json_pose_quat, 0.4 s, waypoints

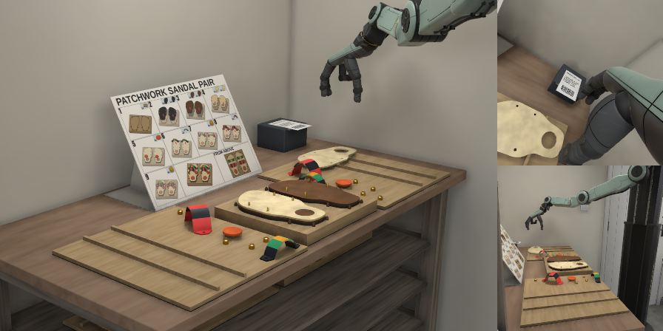R 292 -782 200, 0 0 -100, 72 -69 0, 96, tips 19 -1 149, 31 114 150, 8 114 150, -13 49 79. Base. Camera 491 1506 673, 3 -96 -29, -100 -3 1
{"arm": {"position": [0.292, -0.782, 0.200], "rotation": [0.000, 0.919, 0.393, -0.001], "gripper": 0.096, "thumb": [0.019, -0.001, 0.149], "index": [0.031, 0.114, 0.150], "middle": [0.008, 0.114, 0.150], "ring": [-0.013, 0.049, 0.079]}, "base": [0.000, 0.000, 0.000]}

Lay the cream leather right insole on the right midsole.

{"arm": {"position": [0.292, -0.782, 0.101], "index": [0.031, 0.113, 0.150], "ring": [-0.013, 0.049, 0.080]}}
